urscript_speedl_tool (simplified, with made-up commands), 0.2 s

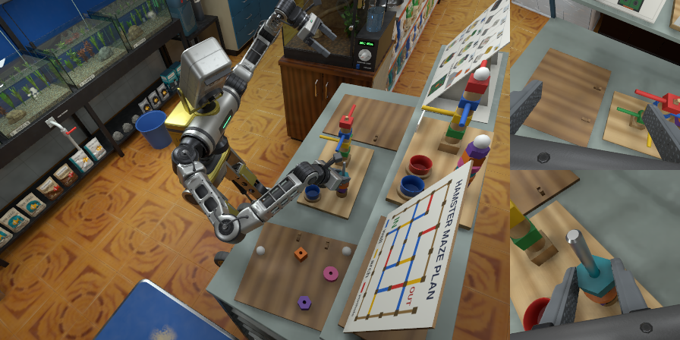R 175 879 691, 64 65 41, 53 1 -84, 35. L 185 602 1093, 72 64 -27, -35 0 -94, 110. Base. Camera 1010, -12 75 65, 99 16 0

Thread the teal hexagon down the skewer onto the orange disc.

right: speedl(in_tool([-0.033, 0.000, 0.029, 0.00, 0.00, 0.00]), a=5)
right: rq_move(196)
left: speedl(in_tool([0.000, 0.000, 0.000, 0.00, 0.00, 0.00]), a=5)
left: rq_move(0)
set_base([0.000, 0.000, 0.00])
